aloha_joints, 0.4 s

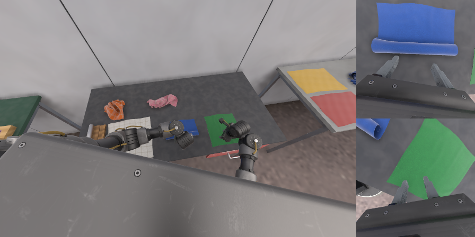R joints 6 -2 10 94 -50 -84 -26, 480 -217 873, 24 10 -97, 90 -40 19, 40. L joints 27 8 -66 87 -68 -83 143, 398 41 853, 35 8 -93, 19 -98 -2, 85. Torso joints 944. Base. Head 12 60. Camera 115 14 1623, 49 10 -87, 21 -98 0
[0.467, 0.132, -1.145, 1.525, -1.188, -1.447, 2.488, 0.78, 0.106, -0.042, 0.168, 1.633, -0.876, -1.467, -0.459, 0.37, 0.944, 0.000, 0.000, 0.000, 0.210, 1.048]

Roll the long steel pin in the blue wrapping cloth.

[0.467, 0.125, -1.224, 1.503, -1.027, -1.522, 2.567, 0.78, 0.106, -0.042, 0.168, 1.634, -0.876, -1.468, -0.459, 0.37, 0.944, 0.000, 0.000, 0.000, 0.210, 1.048]
